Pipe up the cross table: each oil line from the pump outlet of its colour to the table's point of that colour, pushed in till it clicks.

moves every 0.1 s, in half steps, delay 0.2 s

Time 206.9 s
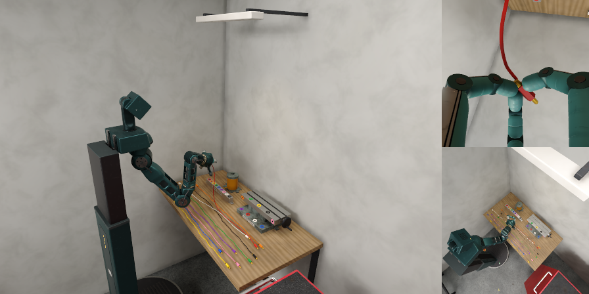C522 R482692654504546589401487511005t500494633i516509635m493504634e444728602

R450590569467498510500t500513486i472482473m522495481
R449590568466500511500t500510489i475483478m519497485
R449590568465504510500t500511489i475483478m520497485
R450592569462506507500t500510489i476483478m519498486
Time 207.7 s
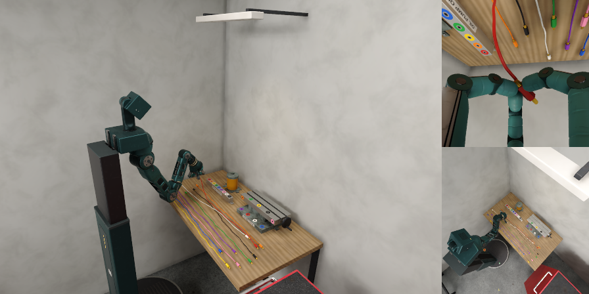C522 R460732683497583555404481523005t500494633i516509635m493504634e420732622

R463588570460514498500i472481472m524494478
R467584561462514497500i472481472m524494478
R468578553466512499500i472481472m524494478
R472570545469512499500i472481472m524494478
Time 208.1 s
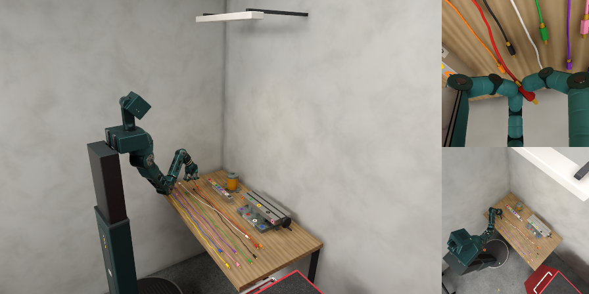C522 R451752698502596527407491536005t500494633i516509635m493504634e414725636

R471566541476510498500i472481472m524494478
R467560539482508499500i472481472m524494478
R467552533490506500500i472481472m524494478
R477534526496502501500i472481472m524494478
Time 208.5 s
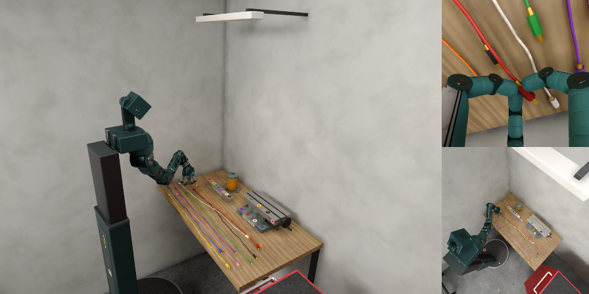C522 R445767707504600506410501544005t500494633i516509635m493504634e412714649

R487520515i472481472m524494479
Ri472481472m524494479
R500502500t500512486i474482476m521496482
Rt500509489i478484481m518499487
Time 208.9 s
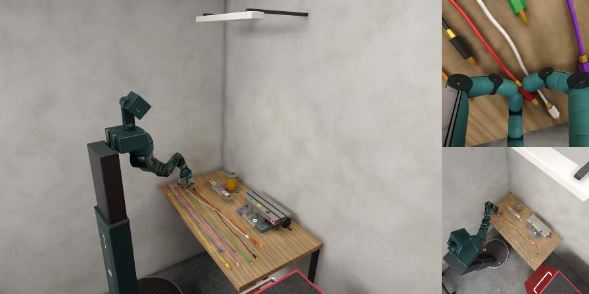C522 R441773712504600502411502546005t500494633i516509635m493504634e411708654

Rt500509490i479484483m517499489
Ri477483480m517499488
Ri477483480m517499489
R503500498i477483480m517499489
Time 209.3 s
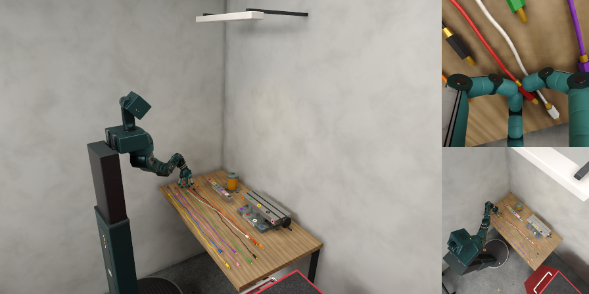C522 R441774712504600503411502546005t500494633i516509635m493504634e411708654

Ri477483480m517499489
Ri477483480m517499489
Ri477483480m517499489
Ri477483480m517499488
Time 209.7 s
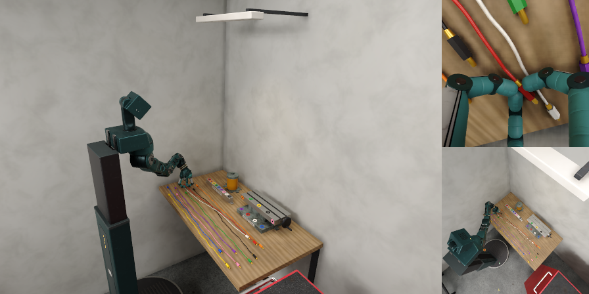C522 R441774712504600503411502546005t500494633i516509635m493504634e411708654

R499500498t500508491i478485483m515497490
Rt500504496i489492494m507499496
Rt500499500i499500500m501500500
Ri501500500m499500500
Rt500499499m499501499
Rt500498499i501501499m498501499
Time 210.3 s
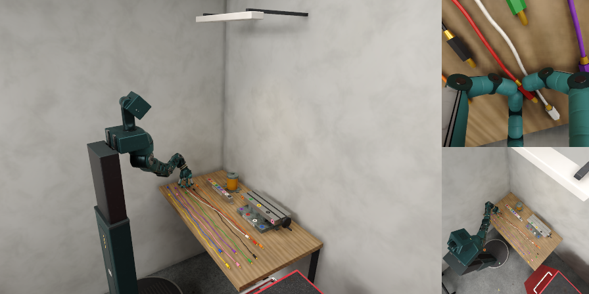C522 R441774711504600503411502546007t500493634i517510636m492504634e411709654

Rt500496499i503501499m497502500
Rt500488502i506504500m492505502
Ri505503500
Rt500493502i502501501
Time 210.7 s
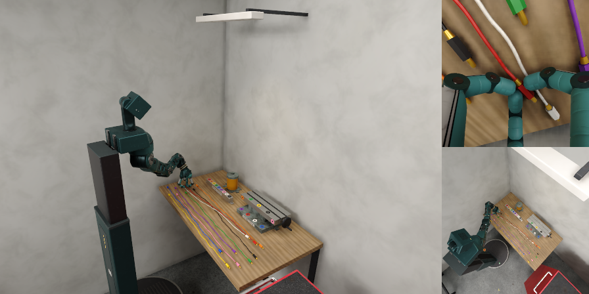C522 R441774711504600503411502546013t500489634i519511635m490506634e411709654

Ri498499501
Ri497498501m499501501
Ri496498500
Ri497498500
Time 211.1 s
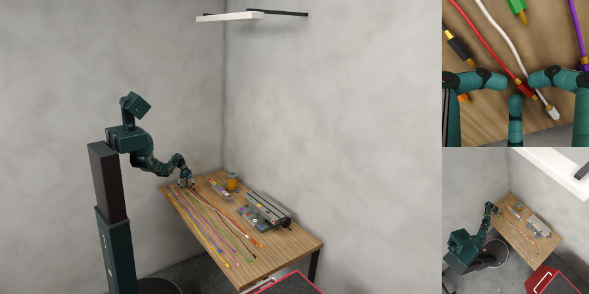C522 R441774711504600503411502546026t500480636i521512637m483510636e411709654

hold
R500496500
R500490500
R500480500
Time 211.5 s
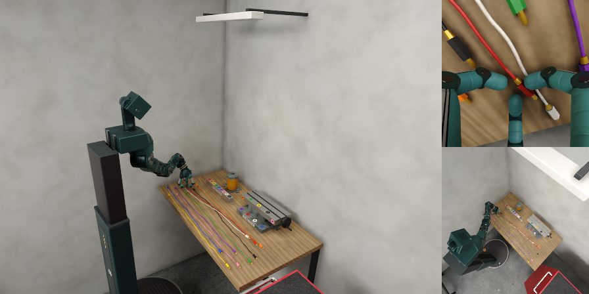C522 R441774711504600503411502546024t500480636i518510637m483510637e411709654

R500470500
R500454487
R501440469
R500434462509498495500
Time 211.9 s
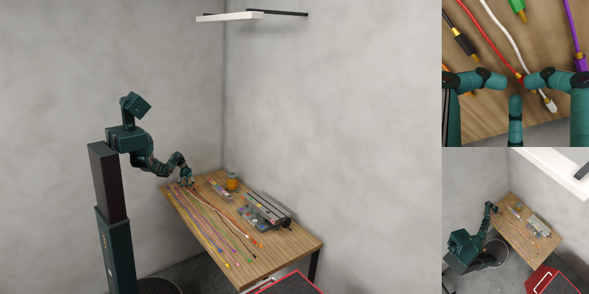C522 R441768711504600503411502546024t500480636i518510637m483510637e411710652

R501434466522494493500
R500454477521494494500
R500480490
hold
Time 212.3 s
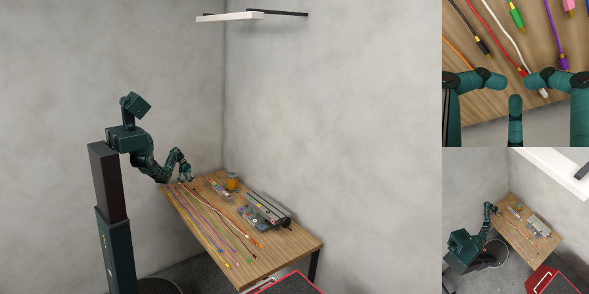C522 R441755705507599513410501544024t500480636i518510637m483510637e409720643

R500502503
hold
hold
hold
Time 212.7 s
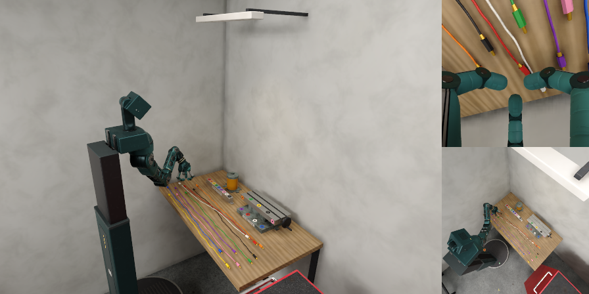C522 R441754704508599515410500543024t500480636i518510637m483510637e409721643

hold
R500500500
hold
hold
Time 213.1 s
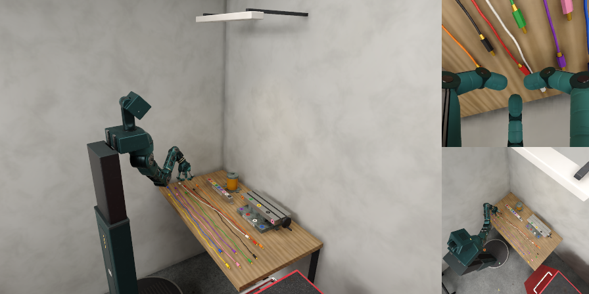C522 R441754704508599515410500543024t500480636i518510637m483510637e409721643

Rt500499502i501500501m499501501
Rt500490509i509505508m491505508
Rt500470517i527516517m472516517
Rt500450515i545526515m455526515
Rt500451507i544525507m456525507
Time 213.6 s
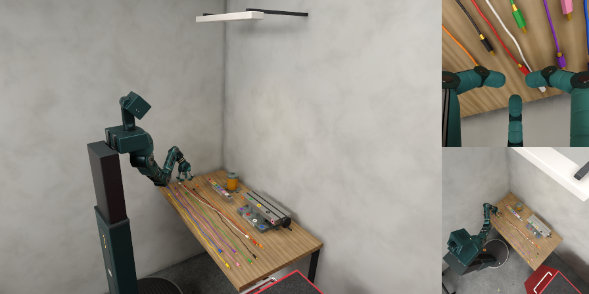C522 R441754704508599515410500543047t500468646i528516646m473516646e409721643

Rt500466499i530517499m470517499
hold
hold
hold
